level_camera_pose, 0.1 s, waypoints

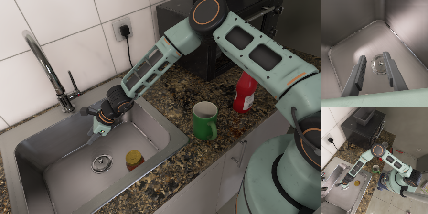R -352 614 500, -70 70 -15, -22 -1 97, 33. Camera 801, -8 68 73, 99 11 0
R412654375430570485478499597033

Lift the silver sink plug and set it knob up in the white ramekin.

R408659375433572482474500597033
